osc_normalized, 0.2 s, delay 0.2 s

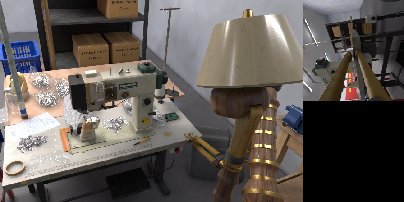R 739 351 2, 54 84 0, 0 0 -100, 16. Camera -536 227 1061, 80 27 -53, 36 -93 7

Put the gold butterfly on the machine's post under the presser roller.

[0.002, 0.001, 0.004, 0.000, 0.000, 0.000, 1.00]
